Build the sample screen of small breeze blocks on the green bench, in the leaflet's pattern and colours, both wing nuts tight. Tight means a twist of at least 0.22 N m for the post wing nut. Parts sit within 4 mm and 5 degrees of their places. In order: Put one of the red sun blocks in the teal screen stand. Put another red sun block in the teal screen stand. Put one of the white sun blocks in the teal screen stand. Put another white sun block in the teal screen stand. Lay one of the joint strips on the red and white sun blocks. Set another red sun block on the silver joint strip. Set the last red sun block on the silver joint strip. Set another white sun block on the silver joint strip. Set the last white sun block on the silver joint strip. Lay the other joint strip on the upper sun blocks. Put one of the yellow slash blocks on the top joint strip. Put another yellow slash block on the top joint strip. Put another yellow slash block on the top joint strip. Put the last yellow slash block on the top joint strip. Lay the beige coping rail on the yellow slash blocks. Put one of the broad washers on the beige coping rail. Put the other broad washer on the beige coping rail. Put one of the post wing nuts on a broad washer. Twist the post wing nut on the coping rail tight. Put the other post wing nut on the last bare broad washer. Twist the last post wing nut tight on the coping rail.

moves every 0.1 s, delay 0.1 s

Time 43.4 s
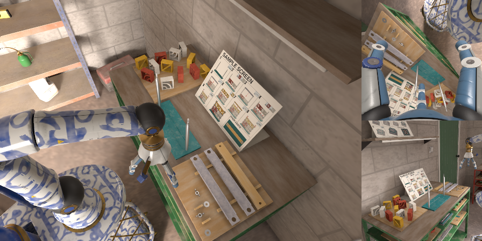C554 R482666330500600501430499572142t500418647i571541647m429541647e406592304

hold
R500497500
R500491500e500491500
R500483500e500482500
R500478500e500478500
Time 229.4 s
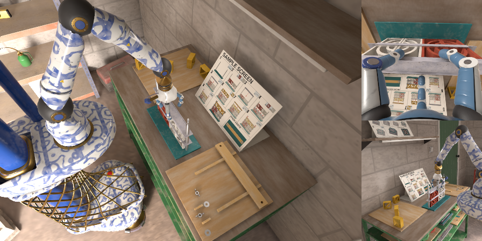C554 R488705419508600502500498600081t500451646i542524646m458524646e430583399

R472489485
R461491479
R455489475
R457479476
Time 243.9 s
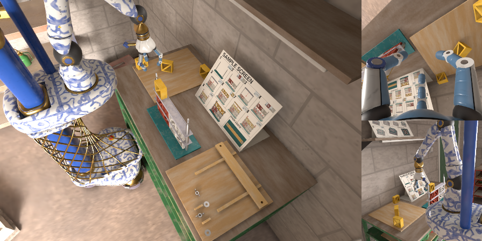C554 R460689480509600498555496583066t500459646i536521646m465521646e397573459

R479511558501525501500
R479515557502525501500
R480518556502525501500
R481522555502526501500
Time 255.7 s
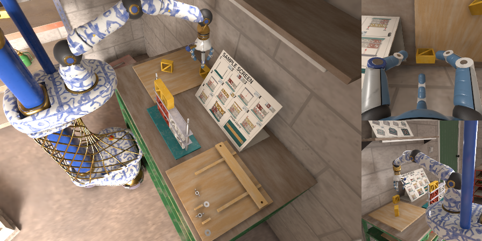C554 R530707506504600502498498600067t500458647i536521647m465521647e452624484

R506525507
R503518501
R501510499
hold
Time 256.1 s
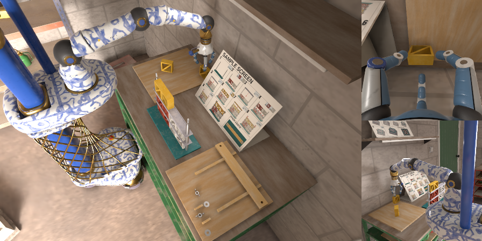C554 R533718511504600503497498600067t500459647i536521647m465521647e455636486

hold
hold
hold
R502505501
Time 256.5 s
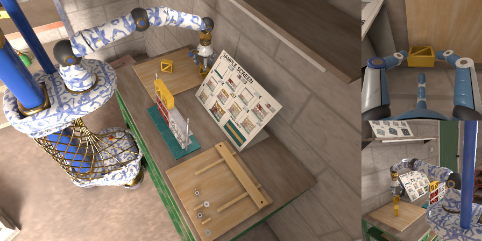C554 R533719511504600503497497600067t500459647i536521647m465521647e455636486

R504510502500501500500
R503512501
R501511501
R501508501
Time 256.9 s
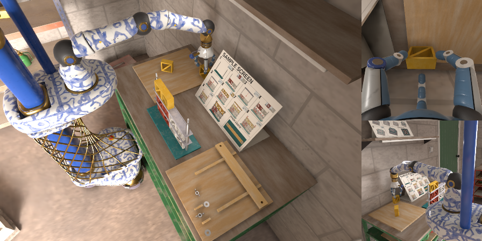C554 R534723511504600503498497600067t500459647i536521647m465521647e456641485

R500507500
R500504500
hold
hold
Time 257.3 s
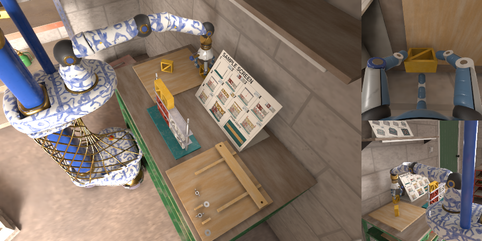C554 R535725512504600503498497600067t500459647i536521647m465521647e457643485

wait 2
Rt500509500i492495500m510494501
hold
Rm510494501
Rm509494499
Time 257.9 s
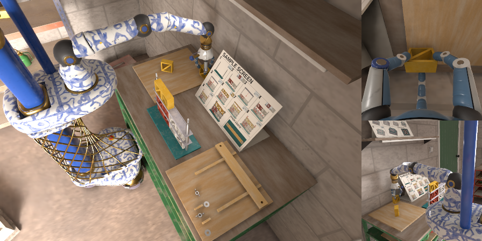C554 R535725512504600503498497600051t500466647i529517647m472516648e457643485

hold
Rt500502499m510494497
Rt500503499i497500499m513492496
Rt500504499i496500499m514492495
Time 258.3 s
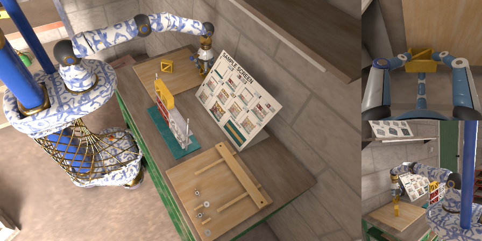C554 R535725512504600503498497600047t500467647i529515647m477514648e457643485

Rt500505498i494501498m514491494
Rt500507498i492503498m515490493
Ri490504498
hold
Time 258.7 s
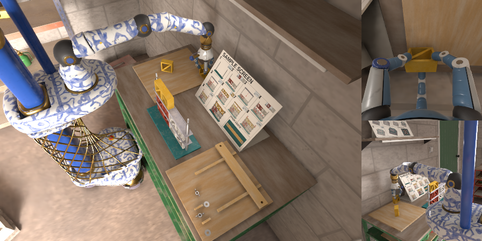C554 R535725512504600503498497600045t500467646i529515646m478513648e457643485

hold
hold
R500489500
R500476500
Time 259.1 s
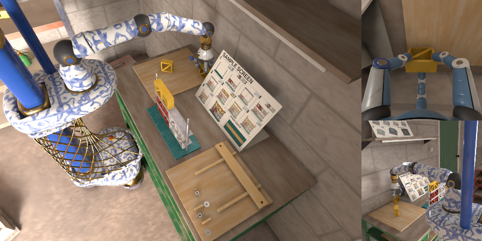C554 R535725512504600503498497600045t500468646i528516646m477514648e457643485

R500461500
R499450498500501500500
R497444491
R494443482e488461495
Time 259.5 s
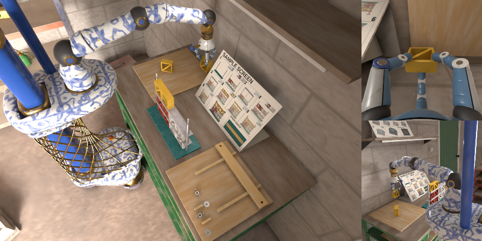C554 R535707511505600503499497600045t500468646i528517646m477514648e455635485

R490448470
R486454460
R485457454
R484459452
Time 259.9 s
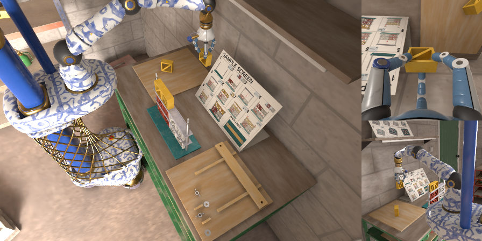C554 R530685497505600503499497600045t500468646i528517646m477514648e449615480

R483468447499501501500
R481478443
R480490440
R480499439
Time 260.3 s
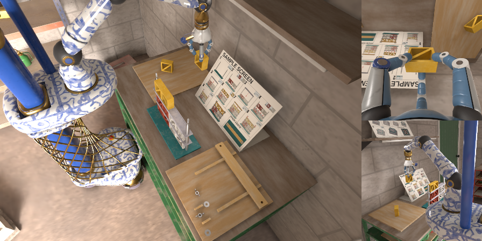C554 R522673473505600503499497600045t500468646i528517646m477514648e440598470

R481504439
R480505439
R480505440
R480505441500501501500e495495481
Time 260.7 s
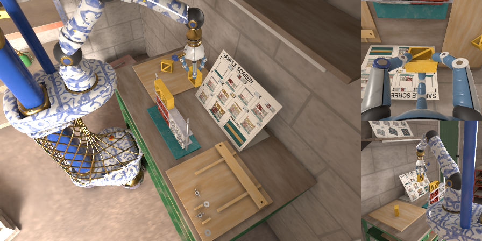C554 R514675446505600503499497600045t500468646i528517646m477514648e434591459

R480505441
R481505444
R481506453
R480508465
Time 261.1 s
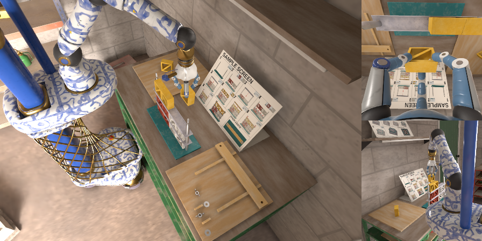C554 R506677421505600503500497600045t500468646i528517646m477514648e432589450

R478510477
R477512485
R481511490
R486508494
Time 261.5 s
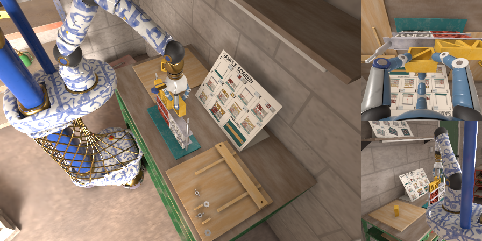C554 R496683411505600503500497600045t500468646i528517646m477514648e429587445

R493504497
hold
hold
hold
hold
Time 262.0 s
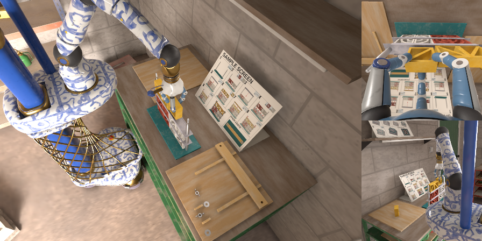C554 R494684410505600503500497600045t500468646i528517646m477514648e428586445

R497504503500500499500
R495508505501501498500
R496507504
R498507502
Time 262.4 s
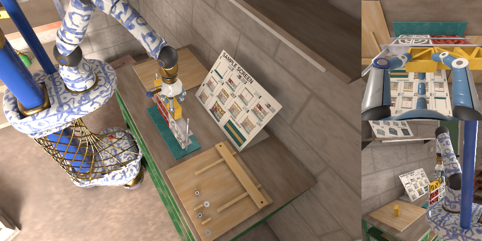C554 R492687411506600503501496600045t500468646i528517646m477514648e427585445

R499507501
R499505501
R500502500
R500501500
